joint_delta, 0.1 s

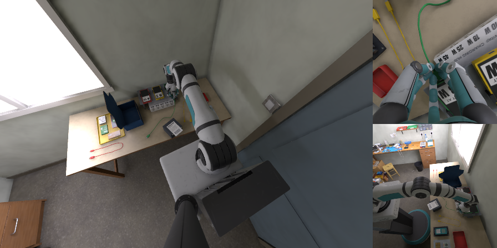R joints 6 74 54 2 62 -2, 705 -61 957, -17 4 -98, 98 -8 -18, 13, tips 0 -15 147, 13 -5 147, 11 9 147, -11 8 146, -13 -5 147. Torso joints 897. Base. Camera -3 159 1824, 42 -21 -89, -44 -90 0

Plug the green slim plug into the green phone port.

R500512473501508498506t500504498i500501500m474505491r525508493l500501500 B500500500
